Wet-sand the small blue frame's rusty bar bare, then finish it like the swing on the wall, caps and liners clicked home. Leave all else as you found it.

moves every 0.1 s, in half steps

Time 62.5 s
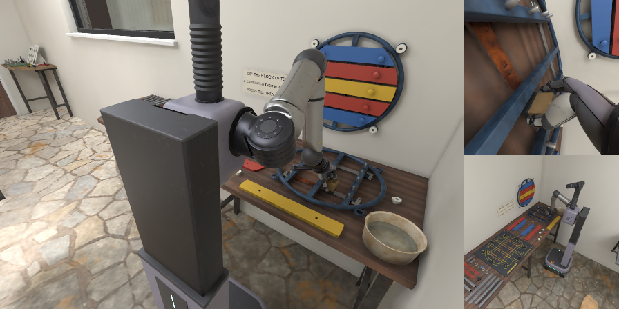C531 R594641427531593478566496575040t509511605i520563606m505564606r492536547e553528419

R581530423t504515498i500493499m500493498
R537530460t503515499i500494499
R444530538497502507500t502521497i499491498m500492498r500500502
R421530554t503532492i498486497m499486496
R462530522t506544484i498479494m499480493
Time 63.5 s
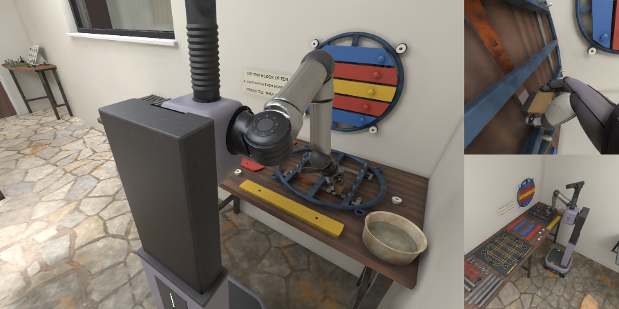C531 R600641421531592477565497576040t511511605i520563605m505563605r492536547e559529415

R513530481t503523495i499490498m500490497
Rt502518497i499492499m500492498
Rt502515498i499493499m500494499
R501530494t502518498i499492499m500492498
R459530529t502526495i499488498m500489497r499500501e480514524
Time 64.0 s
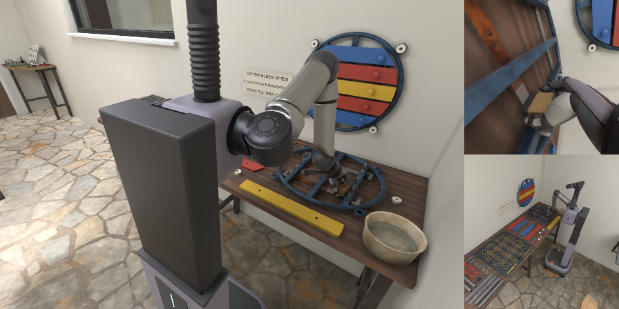C531 R602641419531592477566497575041t512510605i520563606m506564606r492536546e561529414

R401530577t504537490i498483496m499483495e422516560
R410532569t506546482i498477493m499478491e433516552
R467532519m499478492e493516514
R540532457493498507500t506544484i498478494m499479492e561520468
R586532420t506540486i498480495m499481493
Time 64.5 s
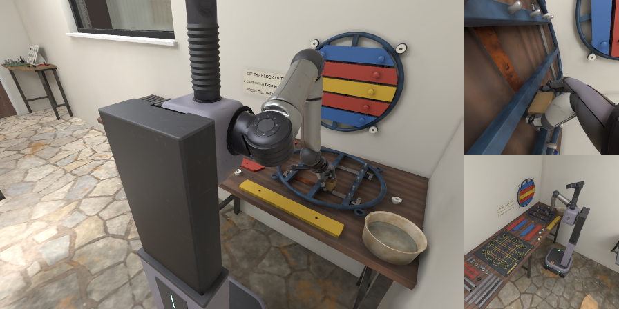C531 R594641427531592477566496575040t511511605i521563605m505563606r492536547e554528419

R541532459t504534490i498484496m499484495
R446530537t503527494i498488497m500488496r500501500
R423532552t502521496i498491498m500491497
R463532520t502517498i499493499m500493498
R533532461t503514498i500494499m500494498
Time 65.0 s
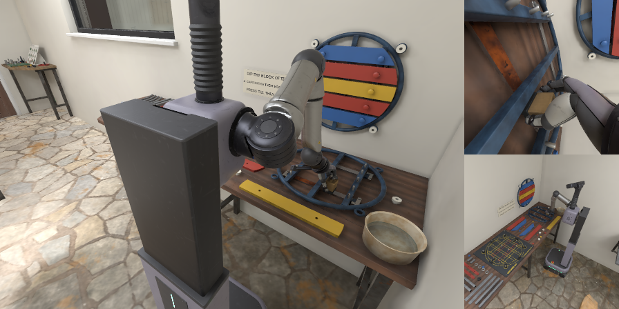C531 R593641427531592477566496575041t511511605i520564605m506564606r492537547e552528420

R582532422t503517498i500492499m500492498r499499500
R537532460t502527495i499488498m499488497r499499502
R444530538t503539488i498482495m499482494
R421532554497500507500t505547481i497477493m499478491
R463532520t506547481r500501500
